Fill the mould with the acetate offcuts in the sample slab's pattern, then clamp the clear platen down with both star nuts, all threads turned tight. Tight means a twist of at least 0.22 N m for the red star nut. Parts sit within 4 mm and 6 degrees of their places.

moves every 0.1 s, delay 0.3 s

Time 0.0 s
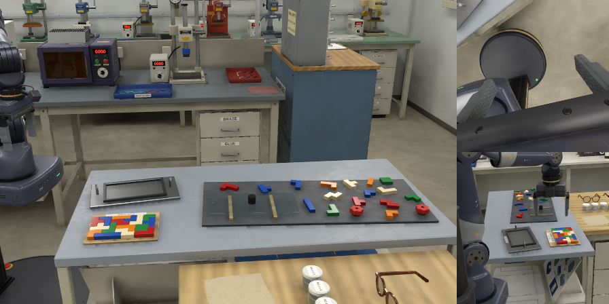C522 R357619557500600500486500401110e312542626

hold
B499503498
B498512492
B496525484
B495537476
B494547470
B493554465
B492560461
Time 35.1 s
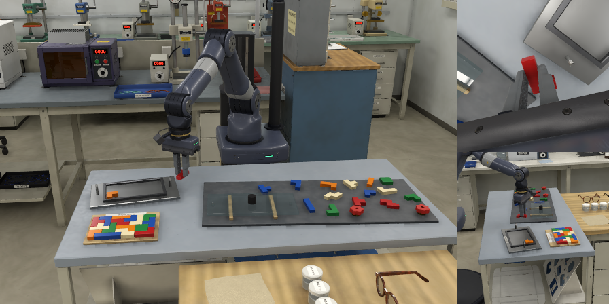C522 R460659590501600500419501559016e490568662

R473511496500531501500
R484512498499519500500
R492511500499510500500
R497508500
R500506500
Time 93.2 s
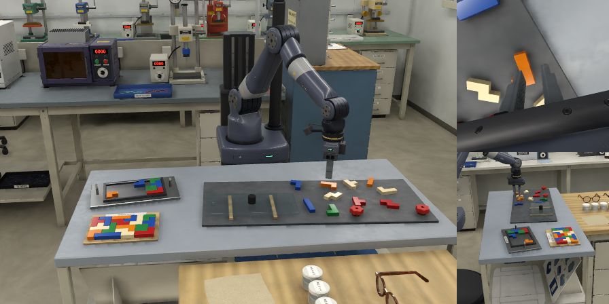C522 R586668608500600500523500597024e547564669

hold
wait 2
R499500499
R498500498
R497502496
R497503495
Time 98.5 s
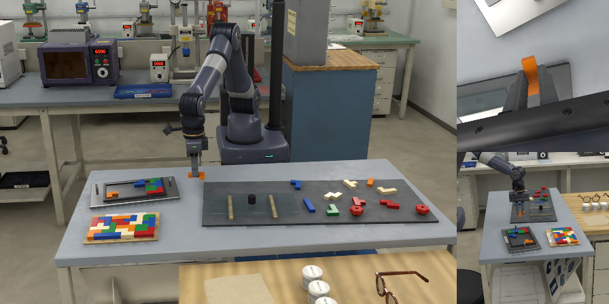C522 R471661595501600500489500599016e498562666

R438506496500495500500
R446509497499495501500
R462510498499496501500
R475509499
R488507500
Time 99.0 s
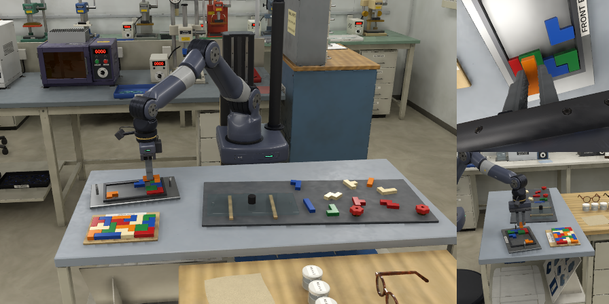C522 R433664592501600500477500597016e476578660

R497505500
hold
hold
hold
hold
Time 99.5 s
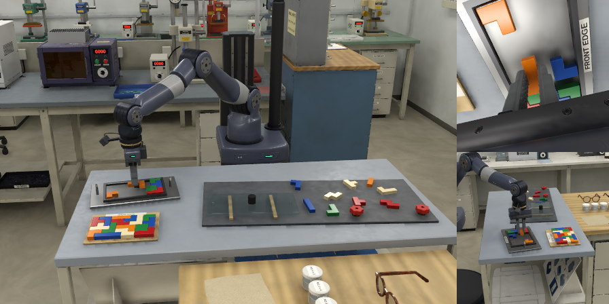C522 R426667591500600499476501597016e472583658

hold
R502499501
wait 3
R501500501
R501501502500499500500
R501502502
R500503501
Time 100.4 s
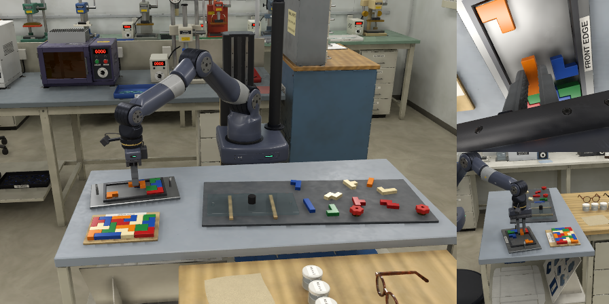C522 R427667591500600499476501597016e472583658

R500504500
R500505500
R500504501
R501504501
R501504501
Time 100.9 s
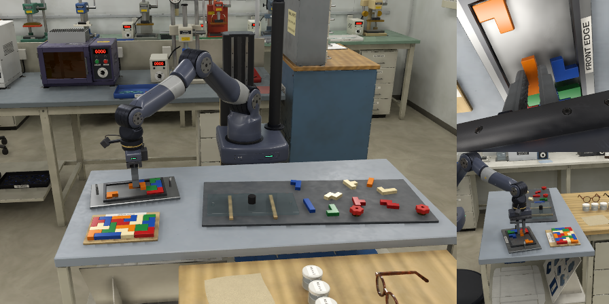C522 R427669592500600500475500597016e472584658

R501505501
R500503501
hold
hold
hold
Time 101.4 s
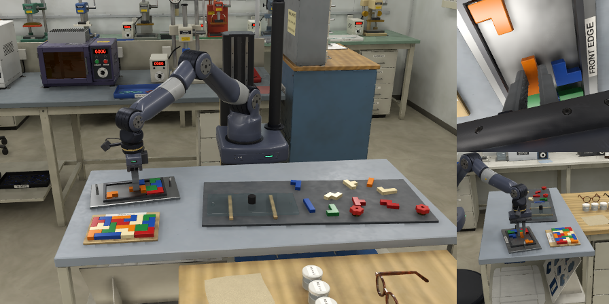C522 R427672592500600500475500597016e471585658

R500499501500500500510
R500499501500500500505
hold
R501499500
R501497500
R501494501
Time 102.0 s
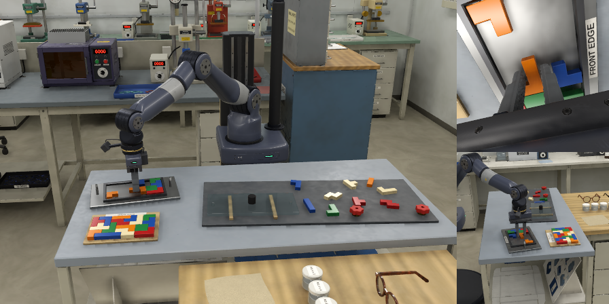C522 R427672592500600500475500597021e471585658

R502488501
R505483501
R514481500500499500521
R527481499500497500500
R543485498500495500500
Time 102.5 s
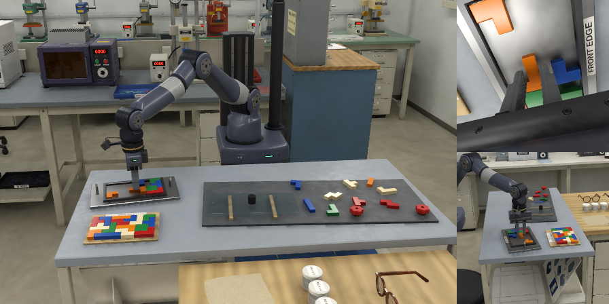C522 R427669592500600500475500597021e472583658

R556490498500494500500
R564495498500494500500
R567497498500493500500
R568499498500493500500
R568499497500493500500
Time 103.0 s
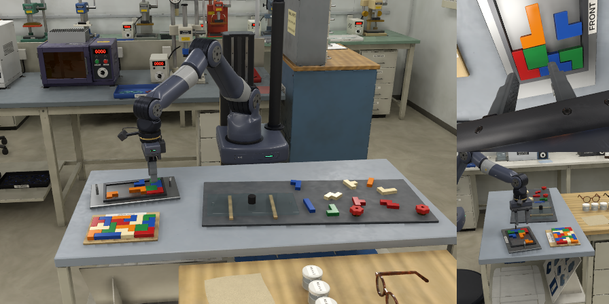C522 R449662591500600500467500595042e486570661

R568499497500493500500
R567499498500493500500
R567500498500493499500
R567500497500493499500
R567500497500493499500
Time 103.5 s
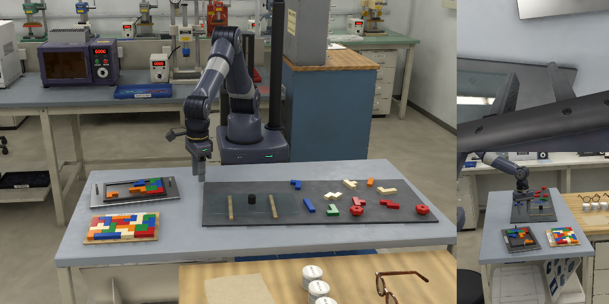C522 R486662590499600500455500589042e504563663

R568499498500493500500
R567499498500493500500
R566500497500493499500
R566500497500493499500
R567499497500493499500
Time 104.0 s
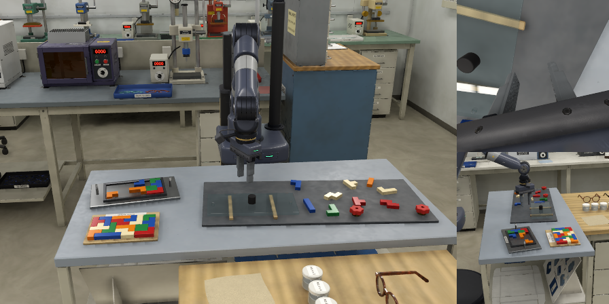C522 R523662589499600500444500583042e520562663

R567500497500493500500
R567502498500493500500
R565504498500493499500
R559507498500494499500
R546509498500495499500
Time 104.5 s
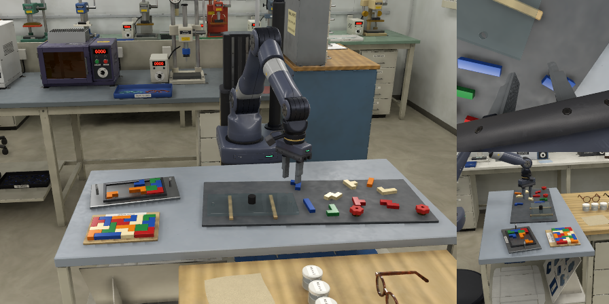C522 R560662588499600500433499574042e537568660

R531509499500496499500
R517507500
R507505500
R500503500
hold
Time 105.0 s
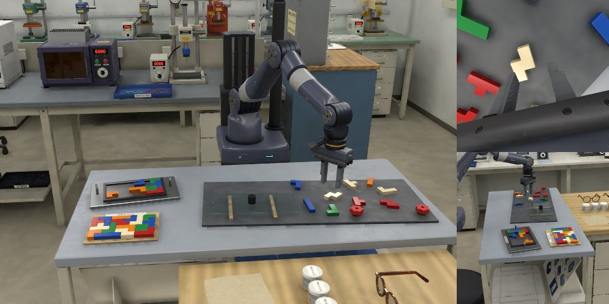C522 R586667588499600500426499567042e549577657

R499499501
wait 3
R498499501
R497499501
hold
hold
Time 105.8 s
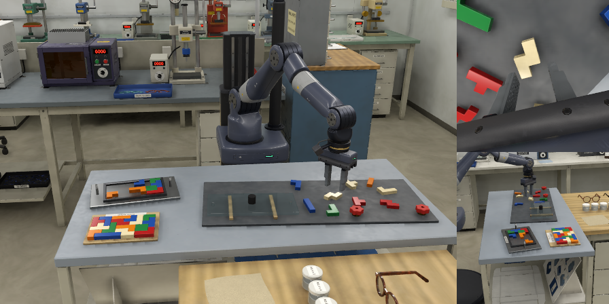C522 R587668588500600500426500568042e549577656

hold
R499499500
R498500498
R497502496
R497503495499501500500
R498503495
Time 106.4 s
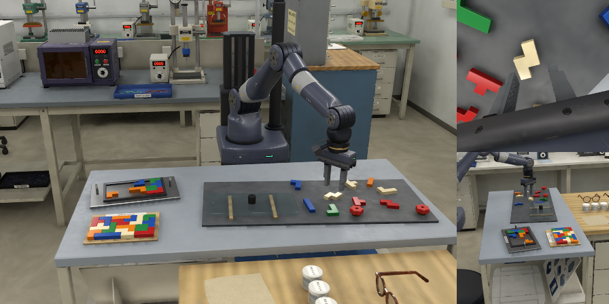C522 R586668587500600500426500568042e549577656

R498504496
R498507498
R499507500
R499506501
R499504501
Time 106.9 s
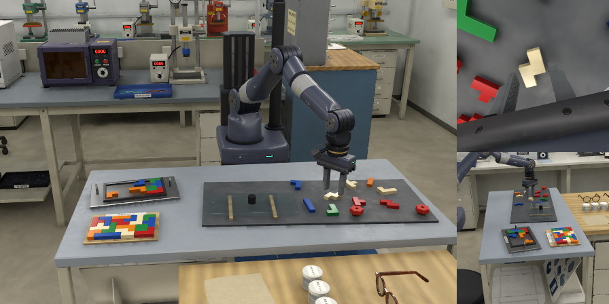C522 R586671585500600500427500568042e549580654

R499502501
hold
R500500501500500500488
hold
R499499501
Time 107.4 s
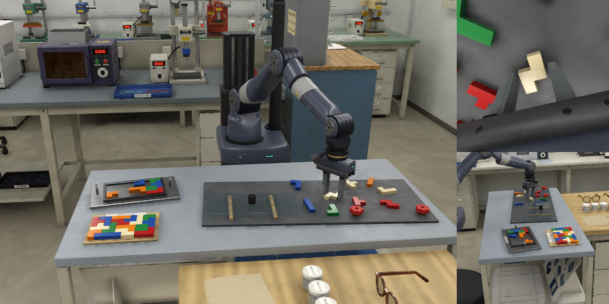C522 R586673585500600500427500568042e549581653

hold
hold
R499499501500500500495
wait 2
R499494501
R499489501
R500483501
R499479501
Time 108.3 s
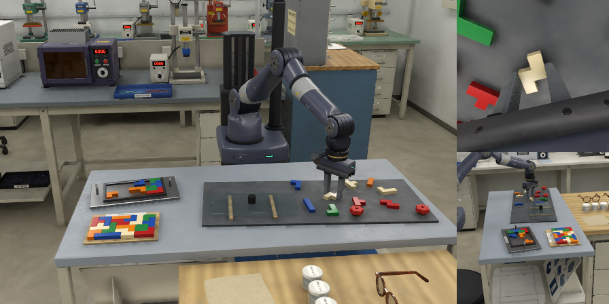C522 R586673585500600500427500568035e550581653

R496477501500499500500
R491478500500497500500
R480483501500491500500
R466489502500484500500
R450493502500477500500
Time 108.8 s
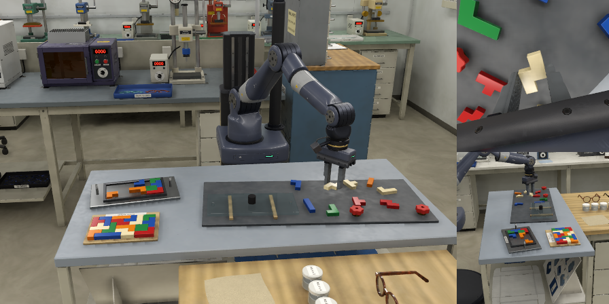C522 R585664585500600500426500567035e548577655

R440497503500472500500
R435499503500470500500
R434499503501469500500
R433499503501468500500
R434499503500469500500
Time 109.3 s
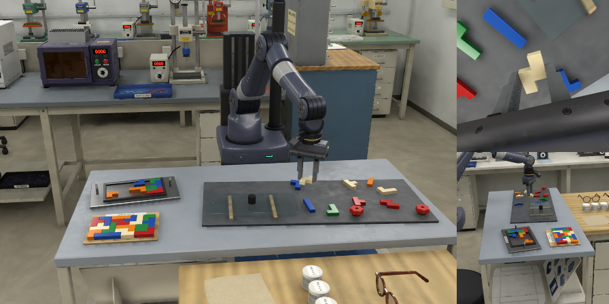C522 R557660585500600499404500529035e534568659

R433499503500469500500
R433499503500468501500
R433499502500468501500
R434498502500468500500
R434499503500468500500
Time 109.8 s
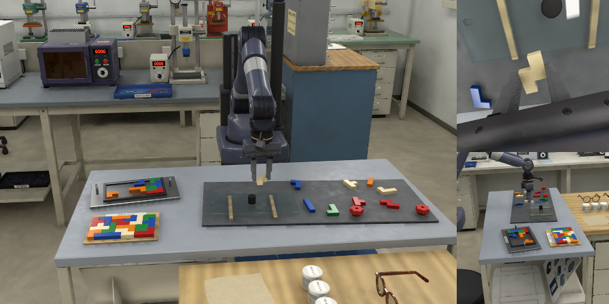C522 R521660585500600500405500470035e518564661

R434500503500468501500
R433499503500468501500
R434499502500468500500
R435499502499468500500
R433500503499468500500
